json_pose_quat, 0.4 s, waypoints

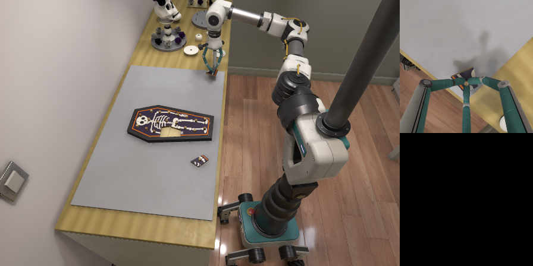R 261 -649 61, 0 0 -100, 3 -100 0, 5, tips 0 -9 198, 7 5 198, -8 5 198. Base. Camera 404 399 920, -4 -59 -80, -100 8 -1
{"arm": {"position": [0.261, -0.649, 0.061], "rotation": [0.001, -1.000, -0.015, -0.001], "gripper": 0.005, "thumb": [0.000, -0.009, 0.198], "index": [0.007, 0.005, 0.198], "middle": [-0.008, 0.005, 0.198]}, "base": [0.000, 0.000, 0.000]}

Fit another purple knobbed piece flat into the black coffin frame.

{"arm": {"position": [0.343, -0.507, 0.077], "rotation": [-0.001, -0.977, 0.214, -0.001], "gripper": 0.029, "thumb": [0.000, 0.013, 0.189], "index": [-0.021, -0.012, 0.184], "middle": [0.021, -0.013, 0.182]}}
